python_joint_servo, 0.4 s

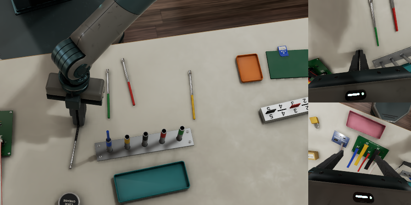R joints 103 58 -93 97 -82 97 -141, 603 -399 174, 0 0 -100, 0 100 0, 128. L joints 102 7 -118 83 -82 58 -134, 675 -35 14, 15 -8 -99, 45 89 0, 5. Torso joints 638. Camera 1145 -68 1258, -34 17 -93, 34 94 5
right.servo_j([1.802, 1.008, -1.626, 1.691, -1.433, 1.693, -2.453])
right.gripper.move(0.128)
left.servo_j([1.772, 0.129, -2.065, 1.452, -1.435, 1.015, -2.332])
left.gripper.move(0.005)
torso.move(0.638)

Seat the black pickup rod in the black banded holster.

right.servo_j([1.802, 1.009, -1.626, 1.694, -1.433, 1.692, -2.451])
left.servo_j([1.869, 0.158, -2.026, 1.465, -1.345, 1.082, -2.378])
left.gripper.move(0.000)
